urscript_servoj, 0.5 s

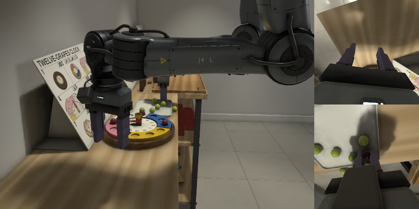R joints -7 -1 19 89 -7 -82 -28, 367 -355 24, 0 0 -100, 26 -97 0, 22. L joints -20 -10 15 117 -39 -97 -78, 300 251 122, 0 0 -100, 99 -16 0, 59. Torso joints 669. Base. Camera 14 746 403, 31 -89 -33, -94 -33 0
servoj([-0.1171, -0.0243, 0.3302, 1.5556, -0.1158, -1.4360, -0.4808]) # right
rq_move(196) # right
servoj([-0.3439, -0.1764, 0.2563, 2.0421, -0.6783, -1.6909, -1.3563]) # left
rq_move(94) # left
set_torso([0.669])
set_base([0.000, 0.000, 0.0000])

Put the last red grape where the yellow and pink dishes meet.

servoj([-0.1323, -0.0426, 0.3380, 1.6734, -0.1244, -1.5342, -0.4809]) # right
rq_move(202) # right
